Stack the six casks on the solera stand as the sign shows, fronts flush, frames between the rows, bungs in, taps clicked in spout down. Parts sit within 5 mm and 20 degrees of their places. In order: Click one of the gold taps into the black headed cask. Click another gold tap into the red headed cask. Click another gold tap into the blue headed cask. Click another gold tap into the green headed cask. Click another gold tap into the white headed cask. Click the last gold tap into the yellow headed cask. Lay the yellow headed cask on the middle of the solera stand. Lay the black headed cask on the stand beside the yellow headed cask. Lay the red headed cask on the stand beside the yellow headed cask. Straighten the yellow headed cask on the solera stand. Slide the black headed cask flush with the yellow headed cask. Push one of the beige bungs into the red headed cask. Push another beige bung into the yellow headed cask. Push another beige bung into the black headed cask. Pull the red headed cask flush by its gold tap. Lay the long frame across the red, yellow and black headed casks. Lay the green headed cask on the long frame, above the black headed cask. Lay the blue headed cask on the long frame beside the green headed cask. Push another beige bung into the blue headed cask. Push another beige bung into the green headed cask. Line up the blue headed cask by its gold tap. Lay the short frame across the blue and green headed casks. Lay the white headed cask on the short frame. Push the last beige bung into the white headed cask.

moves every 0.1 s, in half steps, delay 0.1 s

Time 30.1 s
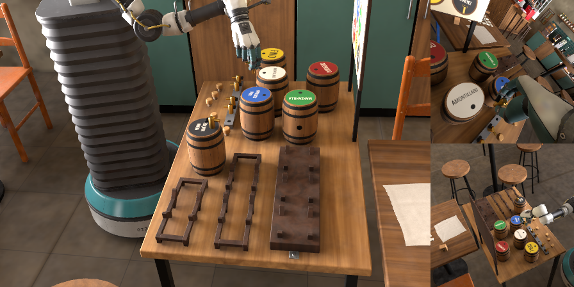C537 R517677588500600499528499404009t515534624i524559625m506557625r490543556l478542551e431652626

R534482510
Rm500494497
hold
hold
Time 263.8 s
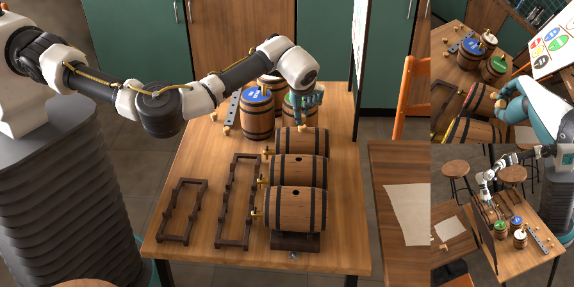C537 R543675511498600498535503594016t515530624i524559625m507563625r490543556l477542551e461631466

B550517500
B552518500
B552519500
B552519499
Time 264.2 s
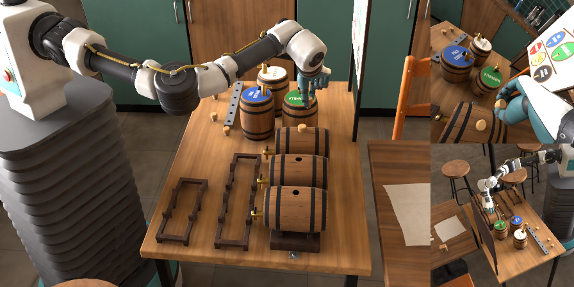C537 R550676529498600497535503593016t515530624i524559625m507563625r490543556l477542551e467631481

B553518499
B551517500
B549517500
B545516500
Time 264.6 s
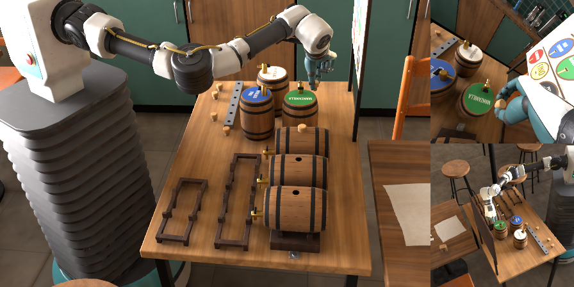C537 R559676553498600497536503593016t515530624i524559625m507563625r490543556l477542551e477632508

B541514499
B536513500
B530511500
B523508500
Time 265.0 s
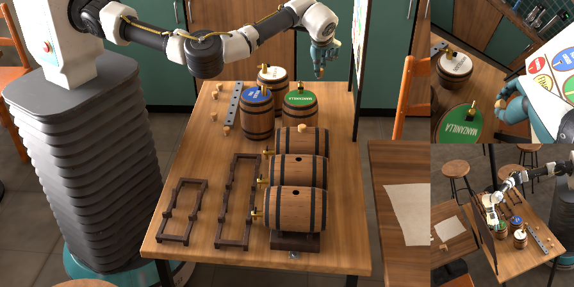C537 R564676567498600497536503593016t515530624i524559625m507563625r490543556l477542551e481631520

B517505499
B510503500
hold
hold
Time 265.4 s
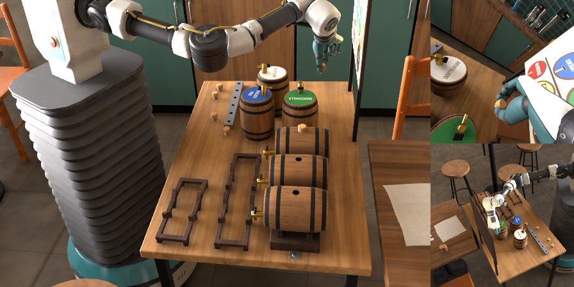C537 R567676573498600497536503593016t515530624i524559625m507563625r490543556l477542551e484631528

hold
hold
hold
hold
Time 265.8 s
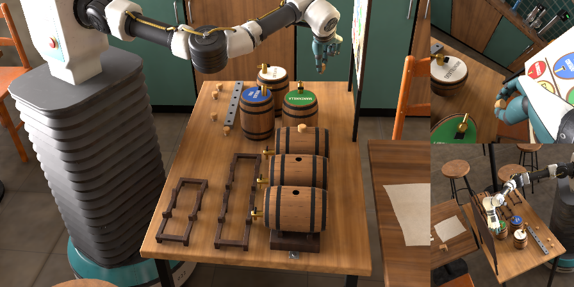C537 R566675573498600497536503593016t515530624i524559625m507563625r490543556l477542551e484631528

hold
Ri500497499
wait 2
R498522510500506500500
R500550522500510500500
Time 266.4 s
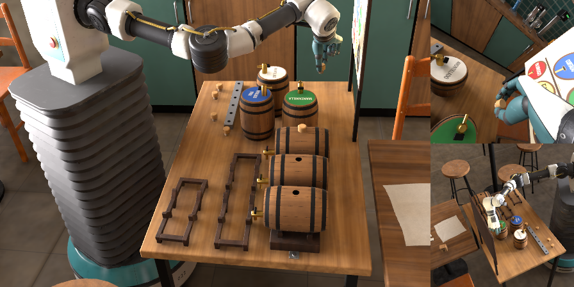C537 R566676573498600497536503593016t515530624i525559625m507563625r490543556l477542551e484631528

R504582535500516500500
R510594539500522500500
R514600540500526500500
R522594536501528497500t501511497i499496499m499493497
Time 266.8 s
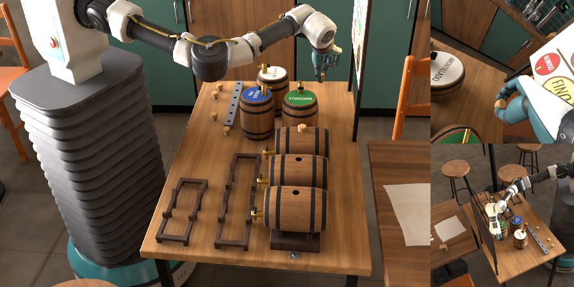C537 R568692579497600498547503588016t515530624i525559625m507563625r490543556l477542551e484646535

R531570528500526496500t501513496i498495499
R537546521502522495500t501514496m499492497
R531530511500516496500i498494498
R518530506501510497500
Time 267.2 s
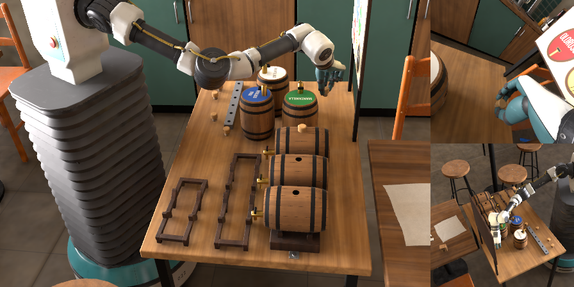C537 R574704584498600499559502581016t515530624i524560626m506563625r490543556l477542551e484655545

R507536501t500511497i499495498m500493497
R500542500t500509498i500496499m500495498
R496530500499500498500
R496510500
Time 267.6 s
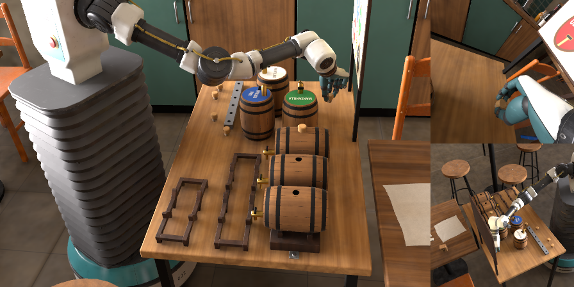C537 R577712585499600500563501578016t515530624i524559625m505563625r490543556l477542551e485657553

Ri499497499
hold
hold
hold
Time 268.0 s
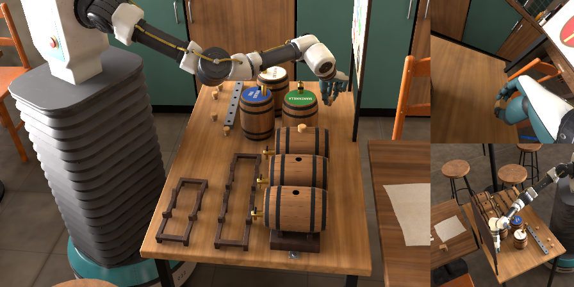C537 R577714585500600499563501578016t515530624i524559625m505563625r490543556l477542551e484658553

hold
R497494499
hold
hold
R496496500
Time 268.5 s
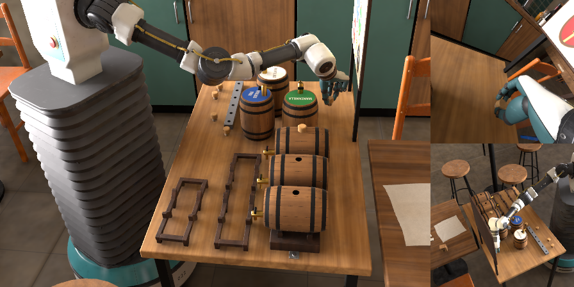C537 R577714585500600499563501578016t515530624i524559625m505563625r490543556l477542551e485658553

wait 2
R498510496506502504500
R498524496511502511500
R497534499
R494532502
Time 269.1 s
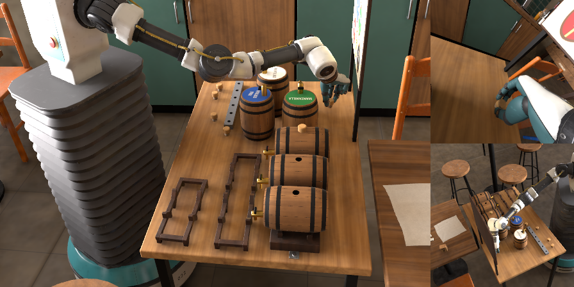C537 R578717584497600503563500577016t515530624i524559625m505563625r490543556l477542551e486656557

R492526501t499509497i499496499e526462552
R490514502500500500500e525454548
Rt499510497e517466530
hold
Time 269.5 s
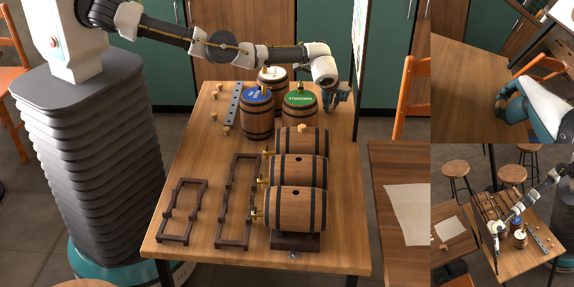C537 R578722585495600505563500578016t514530624i524559625m505563625r490543556l477542551e491649568

Rt501511497m501494498
Rt501513496i499496498
Rt502514496i499495498m500493497
Rt501507498i499497499m500496499
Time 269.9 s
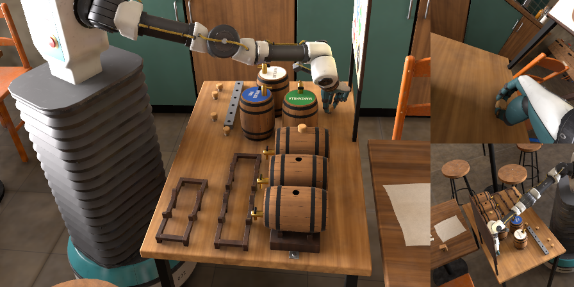C537 R578722585495600505563500578016t514530624i524559625m506563624r490543556l477542551e492647569

Rt500499500i500500501m499500500
Rt500497500i500502500m500502500
Rt500496500i500504500m500504500
Rt500492500i500514499m500509500r500499502l500499501
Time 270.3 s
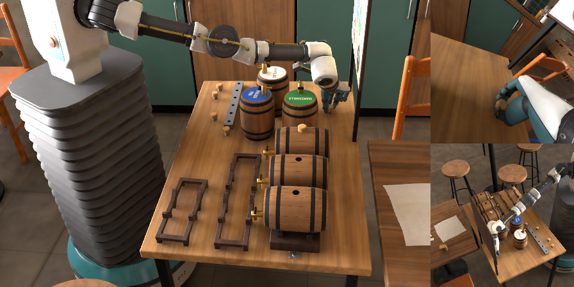C537 R577723585494600504563500578020t514527624i524560625m506564625r490543556l477542551e492647569

Ri500512500m500509500r501497503l501497503
Rt501496500m500505500r500498506l501497504
Rr500499504l501499504
Rr500500503l501500503
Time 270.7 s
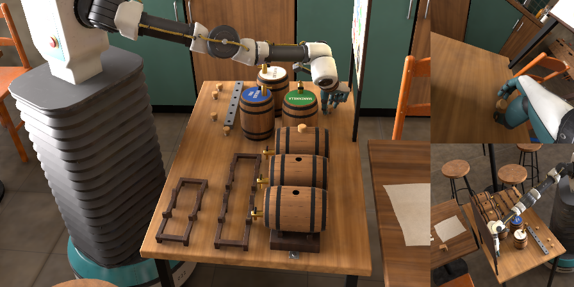C537 R577723585494600504563500578036t514521624i524572625m506573625r490540559l478540553e492647569

Rr500500502
Rr500500502l500500502
Rm500500501r500500502l500500502
Rr500500502
Rr500500502l500500502
Rr500500502
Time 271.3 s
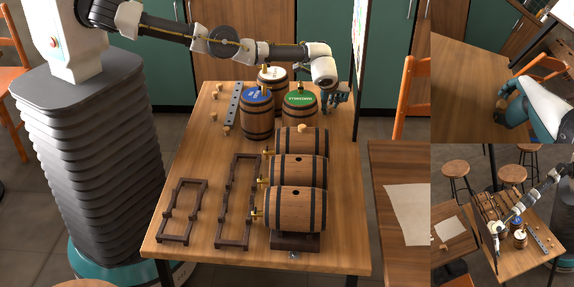C537 R577723585494600504563500578037t515521624i524572625m506573625r490541564l478539558e492647569

hold
R492492497l501500501
hold
hold
hold
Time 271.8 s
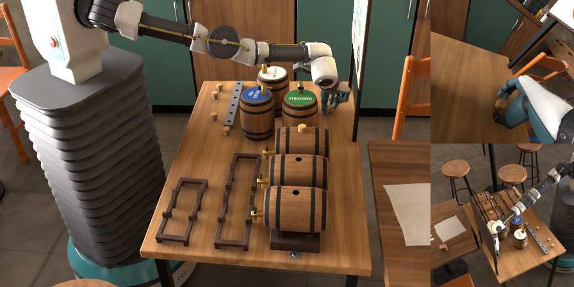C537 R578723585494600504563500578037t515521624i524572625m506572625r490541566l479539560e492647569

R498490496496500495500e485532474
R497488497495500493500
R493488499494500492500
R491488499494500492500
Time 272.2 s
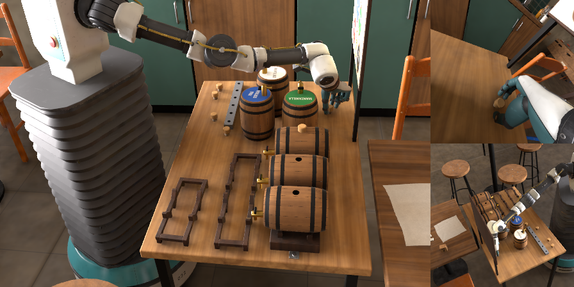C537 R578722584497600502563500578037t515521624i524572625m506572625r490541566l479539560e489653565

hold
R494492502
hold
Rt500504501i500495500m500495500
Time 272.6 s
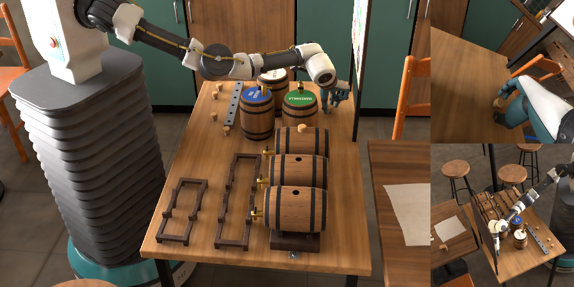C537 R578721584500600500563500577037t515521624i524572625m506572625r490541566l479539560e486658559

hold
Rt500504500m501495500
Rt500505500i500495500m501495500
Rt500505500m500495500
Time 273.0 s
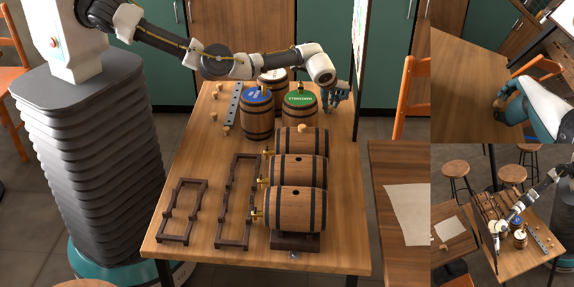C537 R578721584500600500563500578027t515525624i524567625m506567626r490541566l479539560e486658559

Ri500495500m500494500
Rt500505500i500495500m500494500
Rt500501500i500495500m500497500
Rt500504499i499499500m500498499
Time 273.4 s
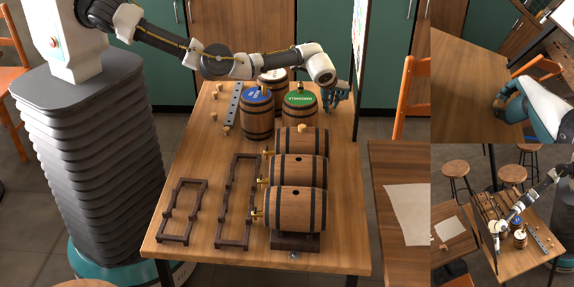C537 R578721584500600500563500578019t515528625i524562626m507562626r490541566l479539560e486658559

Rt501511497i499497499m499496498r500500498l500500498
Rt502517495i499495498m499493497r500500497
Rt502517494i499493497m499492496l501500497
Rt501517495i499491497m500491496r500500497
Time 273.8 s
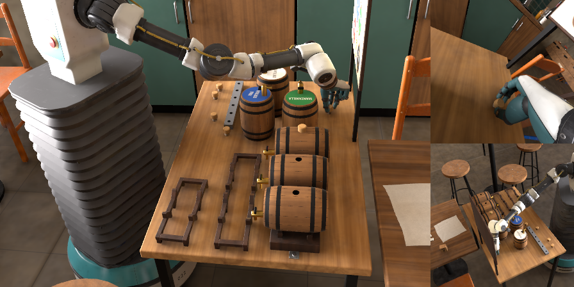C537 R578721584500600500563500578016t515531624i524563626m506561626r490540563l479539557e486658559

Rt501515495i498490497r500500497l501501498
Rl500500498
Rm500492497r500500497l500500498
hold
Rr500501497l500501498
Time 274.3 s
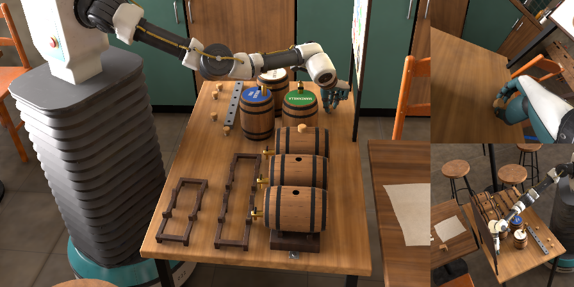C537 R578721584500600500563500578016t515530624i524562625m506560625r490540560l479540555e486658559

hold
hold
R494496500r499501498l500501498
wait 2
R494492500t500516495r500501499
R489476500
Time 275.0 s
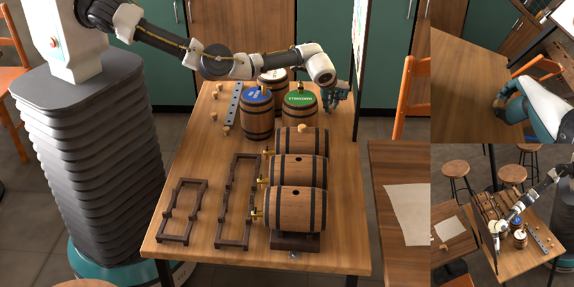C537 R578721584500600500563500578016t515530624i524562625m506560625r490542556l478542551e486658559

R481458501
R474442506500498500500
R473434518500496500500
R476420540500492500500
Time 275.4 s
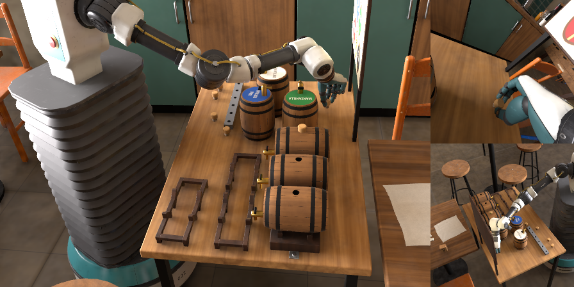C537 R575713586500600500562500578016t515530624i524562625m506561625r490542556l478542551e483659549

R480408560500486500500
R483398572500484500500
R487394573502484499500
R491394573502484499500
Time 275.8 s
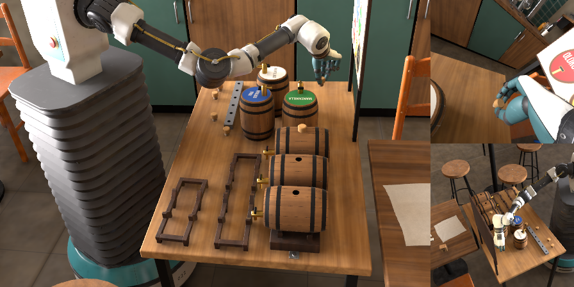C537 R572697596500600499556500583016t515530624i524562625m506561625r490542556l478542551e484657549

R495396571502484499500
R495412565503486501500
R492432553503488501500
R493460531
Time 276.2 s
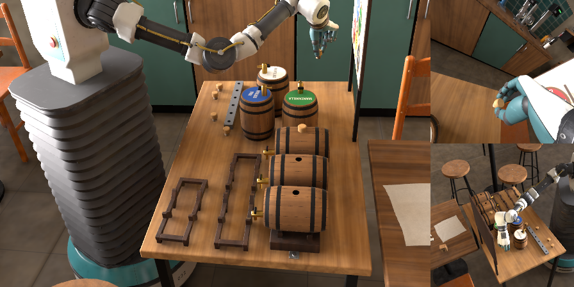C537 R571678611500600501547499589016t515530624i524562625m506561625r490542556l478542551e489653563

hold
hold
R495498498
hold
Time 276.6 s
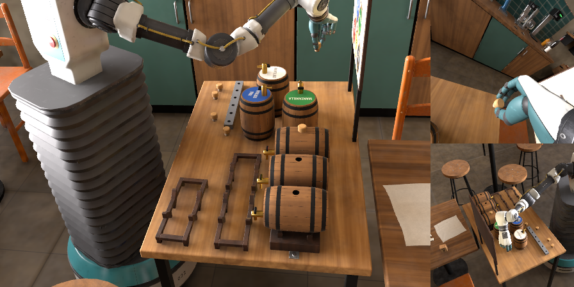C537 R571676612500600501545499589016t515530624i524562625m506561625r490542556l478542551e489652565

hold
B499499499
B495497498
B489494495
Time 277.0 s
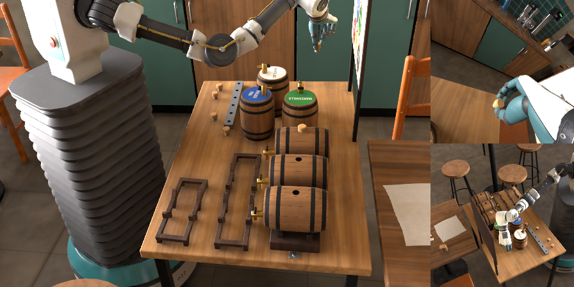C537 R571677611500600501546499589016t515530624i524562625m506561625r490542556l478542551e489652563

B482491492
B476488489
B471486486
B466483484
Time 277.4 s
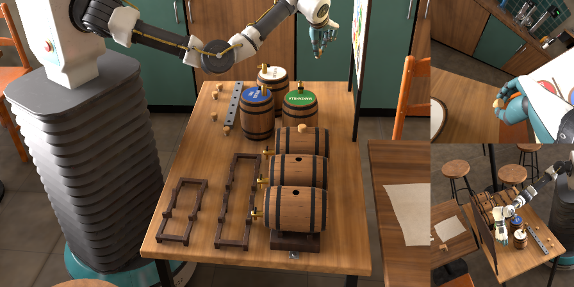C537 R569676598500600501548499588016t515530624i524562625m506561625r490542556l478542551e487652554

R496496502 B462481482
B458479481
B456478479
B453476478
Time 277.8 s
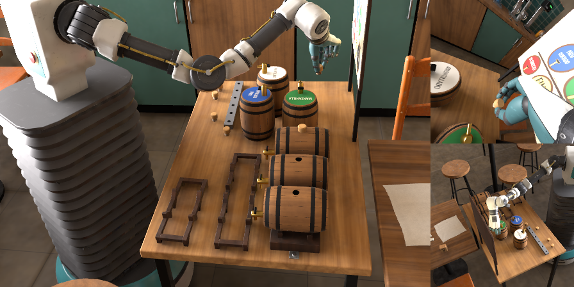C537 R565677570500600501552499585016t515530624i524562625m506561625r490542556l478542551e481652532

B452476477
B451476477
B451476477
B452476478
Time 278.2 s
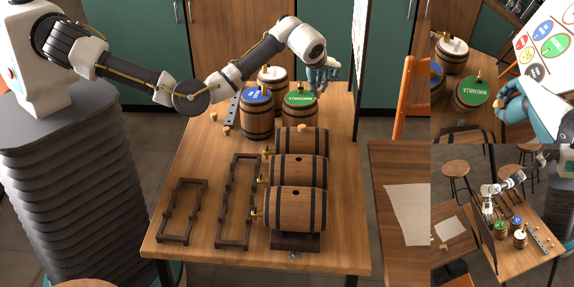C537 R557677535501600501558499581016t515530624i524562625m506561625r490542556l478542551e471652504

B455477479
B457478479
B461480481
B464482483
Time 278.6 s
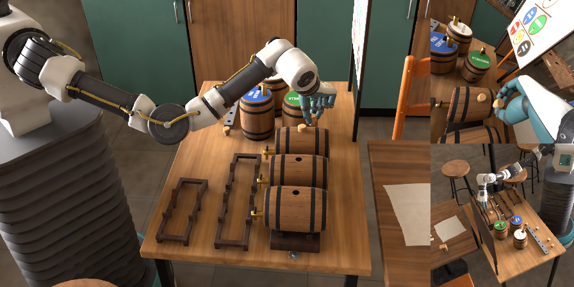C537 R548676500501600501563498577016t515530624i524562625m506560625r490542556l478542551e458652472

B468484486
B474487488
B480489490
B485492493
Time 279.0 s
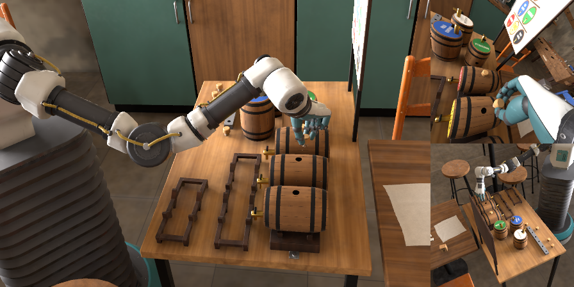C537 R541676483501600502566498575016t515530624i524562625m506560625r490542556l478542551e452652459

B491496496
Rt501515496i498490497r500501500
hold
hold
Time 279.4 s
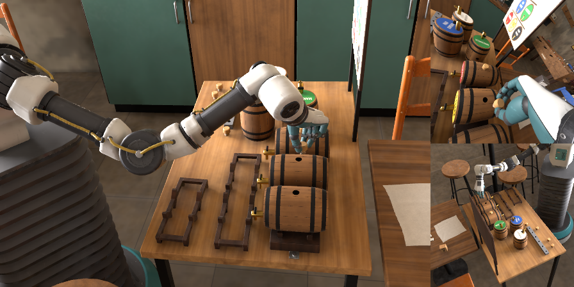C537 R539676478501600501567498574016t515530624i524562625m506560625r490543556l478542551e449652453

hold
hold
hold
hold
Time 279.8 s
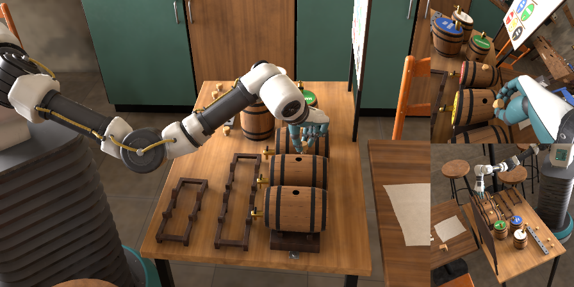C537 R540677478501600501567499574016t515530624i524562625m506560625r490543556l478542551e449652453

hold
hold
R494498518498496501500
R492500534499492503500
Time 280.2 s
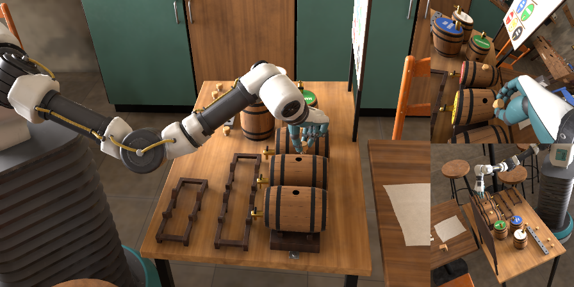C537 R540677479501600501566499575016t515530624i524561625m506560625r490543556l478542551e449652454

R491504536499492503500
R492512527498494501500
R495522513
R495528504500498500500
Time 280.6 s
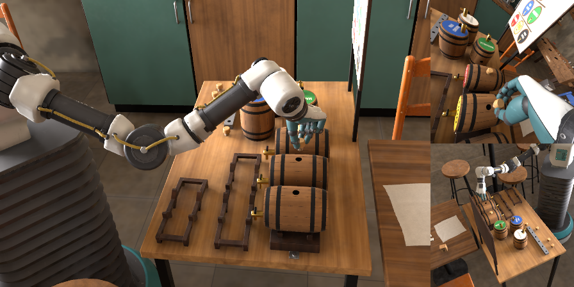C537 R539679484499600500563500578016t515530624i524561625m506560625r490543556l478542551e450653458

R496520500
hold
R496498502
hold
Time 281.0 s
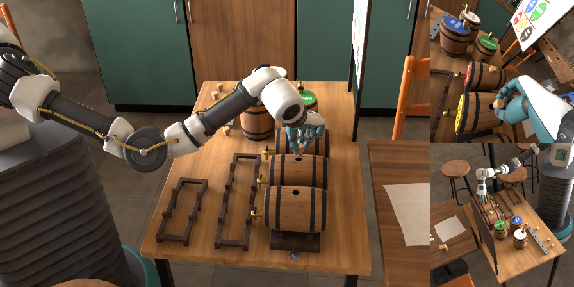C537 R539683484499600500563500578016t515530624i524561625m506560625r490543556l478542551e449655458

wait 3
R497496499
R499496498
hold
hold
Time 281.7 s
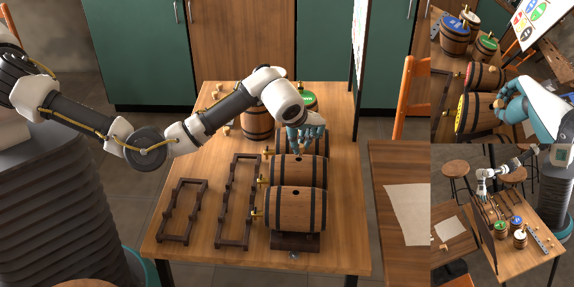C537 R539683484499600500563500578016t515530624i524561625m506560625r490543556l478542551e449655458

hold
R490504502
R486510504
R486512502
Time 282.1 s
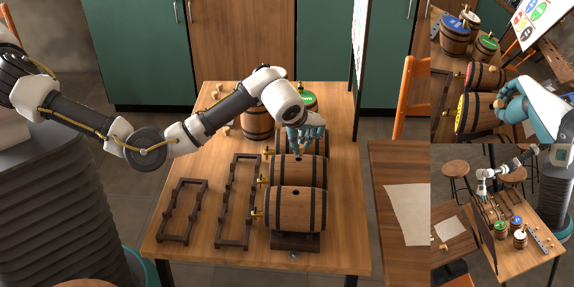C537 R538684484499600500563500578016t515530624i524561625m506560625r490543556l478542551e449655458

R492506501
R498506501
R501506502
R501506502
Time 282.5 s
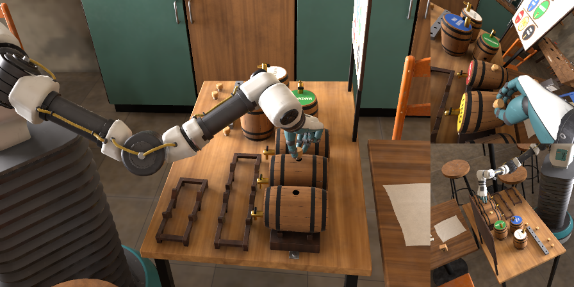C537 R538686485499600500563500578016t515530624i524561625m506560625r490543556l478542551e448656457

R501504502
R500504500m500494498
R498504501
R496504500
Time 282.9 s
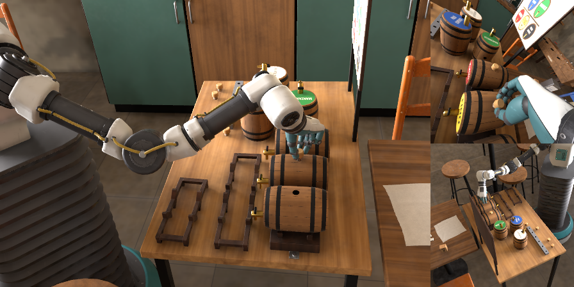C537 R538687485499600500563500578016t515530624i524561625m506560625r490543556l478542551e448656458

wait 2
R496504500
R496506500t501512497i499493498m500495498
R496504502t500504499i500498499m500498499
R496500502t500499500i500501500m500501500
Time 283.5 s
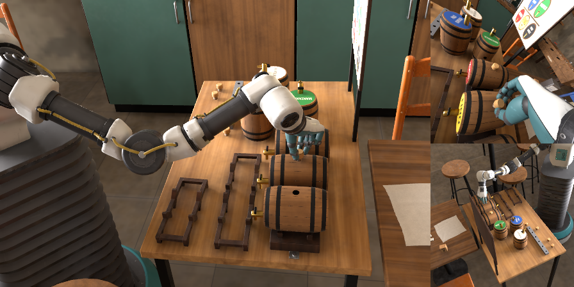C537 R538688485500600500563500578016t514530624i524561625m506560626r490543556l478542551e448657458

Rt500497500i500503500m500503500
R496498500t500495500i500505500m500506500
Rt501495500i499506500m500509500r500498503l500499501
Rt501498500m500506500r500499503l501498505
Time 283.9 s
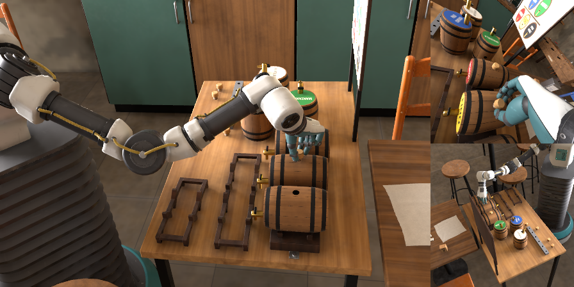C537 R538688485499600500563500578023t514526624i524564625m506563625r490543556l478542551e448657458

Rt501501500i500502500r500498507l500499504
R496492502r500500504l500499503
R496474500499500498500t500501500m500499500r500499502l500500502
R496458500t500506500i500495500m500495500r500499504l501499504
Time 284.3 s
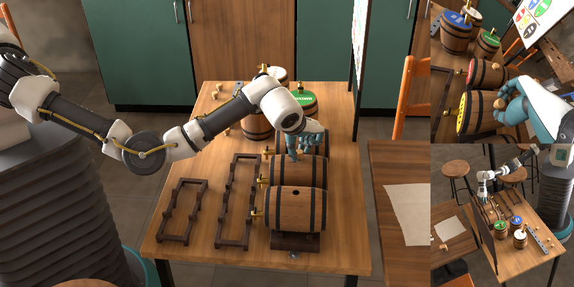C537 R538688485499600500563500578029t515525624i524568625m506569625r490541562l478540555e448657457

R495462498
R496480500i500495500m500495500
Rt500504500i500495500m500495500
R496496502t500504500i500495500m500495500
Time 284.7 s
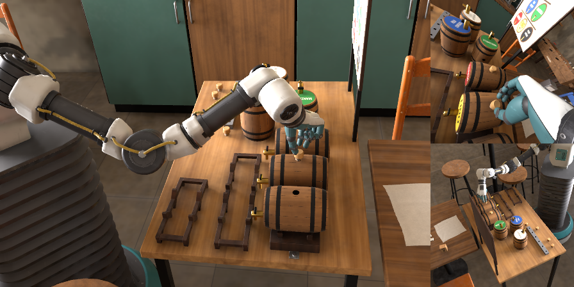C537 R538683484500600500563500578018t515530624i524563625m506564626r490540566l479539559e448655457

Rt500504500i500495500m500494500
Rt500505500i500495500m500494500
Rt500505500i500495500m500494500
Rt500505500i500495500m500494500
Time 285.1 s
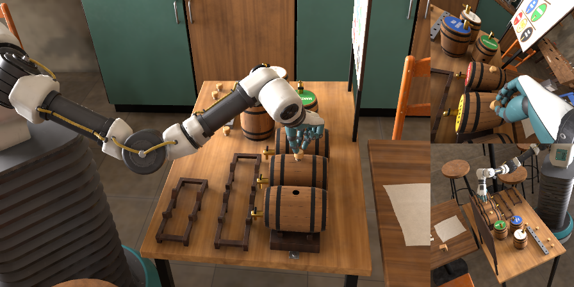C537 R538683484500600500563500578006t515536625i524557626m506557626r490540566l479539559e448655457

Rt500505500i500494500m500495500
Rt500505500
Rt500503499i499498499m500498499
Rt500508497i499495498m500495498r500500499l500500499
